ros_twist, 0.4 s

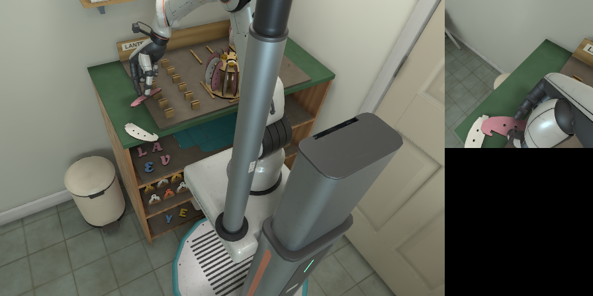R 548 170 960, -50 26 -83, 85 30 -42, 10, tips 21 44 176, 22 88 178, 9 64 89, -15 61 79, -31 60 72. Base. Camera -352 417 1699, 54 -38 -75, -51 -86 7

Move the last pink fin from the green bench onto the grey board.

twist: {linear: {x: -0.079, y: -0.088, z: 0.004}, angular: {x: 0.09, y: -0.21, z: 0.93}}
gripper: {position: 0.000}
thumb: {thumb_x: 0.000, thumb_y: 0.000, thumb_z: 0.000}
index: {index_x: 0.000, index_y: 0.000, index_z: 0.000}
middle: {middle_x: 0.000, middle_y: 0.000, middle_z: 0.000}
ring: {ring_x: 0.000, ring_y: 0.000, ring_z: 0.000}
little: {little_x: 0.000, little_y: 0.000, little_z: 0.000}
cmd_vel: {linear: {x: 0.000, y: 0.000}, angular: {z: 0.000}}
